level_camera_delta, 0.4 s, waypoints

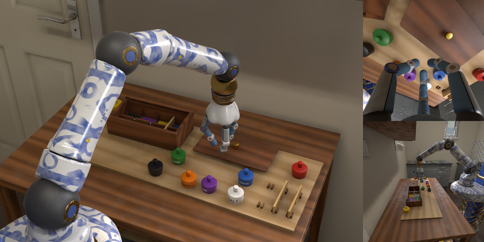R 89 949 1173, -3 100 1, 94 3 -33, 21, tips 0 -18 147, 16 9 147, -16 9 147. Base. Camera 1050, -1 60 80, 100 2 0

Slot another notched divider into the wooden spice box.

R608507400499513497501t500500500i500500501m500500500 B500500500
